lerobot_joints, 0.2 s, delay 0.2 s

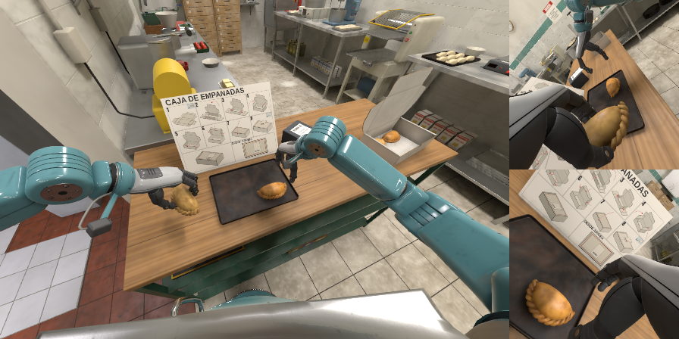R joints 46 33 -45 115 35 -90 39, 477 -142 126, -6 -2 -100, 97 25 -7, 72, tips 15 3 124, 21 90 126, 4 90 125. L joints 53 67 -56 137 69 -55 11, 367 161 172, 6 -9 -99, -57 82 -11, 44, tips 15 -18 124, 21 -77 125, 4 -77 125. Torso joints 385. Base. Camera 121 -7 557, 65 -6 -76, -9 -100 0
{"right_j1.pos": 45.9, "right_j2.pos": 32.8, "right_j3.pos": -45.0, "right_j4.pos": 115.0, "right_j5.pos": 34.9, "right_j6.pos": -90.4, "right_j7.pos": 38.5, "right_grip.pos": 75, "right_thumb_x.pos": 14.9, "right_thumb_y.pos": 3.1, "right_thumb_z.pos": 124.3, "right_index_x.pos": 21.2, "right_index_y.pos": 90.3, "right_index_z.pos": 125.6, "right_middle_x.pos": 3.8, "right_middle_y.pos": 90.1, "right_middle_z.pos": 125.1, "left_j1.pos": 53.0, "left_j2.pos": 66.9, "left_j3.pos": -56.0, "left_j4.pos": 136.7, "left_j5.pos": 68.6, "left_j6.pos": -55.2, "left_j7.pos": 11.0, "left_grip.pos": 45, "left_thumb_x.pos": 15.0, "left_thumb_y.pos": -18.5, "left_thumb_z.pos": 123.9, "left_index_x.pos": 21.1, "left_index_y.pos": -77.3, "left_index_z.pos": 125.2, "left_middle_x.pos": 3.9, "left_middle_y.pos": -76.9, "left_middle_z.pos": 124.6, "t1.pos": 384.8, "forward.pos": 0.0, "left.pos": 0.0, "turn_left.pos": 0.0}

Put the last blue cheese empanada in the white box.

{"right_j1.pos": 45.0, "right_j2.pos": 32.0, "right_j3.pos": -46.1, "right_j4.pos": 114.2, "right_j5.pos": 33.2, "right_j6.pos": -89.2, "right_j7.pos": 38.8, "right_grip.pos": 75, "right_thumb_x.pos": 14.9, "right_thumb_y.pos": 3.0, "right_thumb_z.pos": 124.3, "right_index_x.pos": 21.1, "right_index_y.pos": 90.7, "right_index_z.pos": 125.5, "right_middle_x.pos": 3.8, "right_middle_y.pos": 90.3, "right_middle_z.pos": 125.1, "left_j1.pos": 53.2, "left_j2.pos": 66.7, "left_j3.pos": -56.0, "left_j4.pos": 136.4, "left_j5.pos": 69.1, "left_j6.pos": -55.3, "left_j7.pos": 10.5, "left_grip.pos": 30, "left_thumb_x.pos": 15.2, "left_thumb_y.pos": -25.4, "left_thumb_z.pos": 122.9, "left_index_x.pos": 21.1, "left_index_y.pos": -73.6, "left_index_z.pos": 124.8, "left_middle_x.pos": 3.9, "left_middle_y.pos": -74.2, "left_middle_z.pos": 124.0, "t1.pos": 384.8, "forward.pos": 0.0, "left.pos": 0.0, "turn_left.pos": 0.0}
